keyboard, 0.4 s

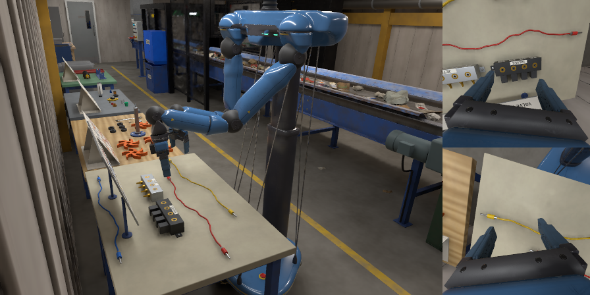R -218 675 1675, 2 98 21, 81 11 -57, 88. L -212 580 1201, 17 98 -11, 18 -14 -97, 89. Base. Camera 795, 0 37 93, 100 -1 0

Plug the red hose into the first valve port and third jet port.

R> a7 f13 s32 i8 q13 l2 L> d51 f49 s50 k3 e15 l8 x4
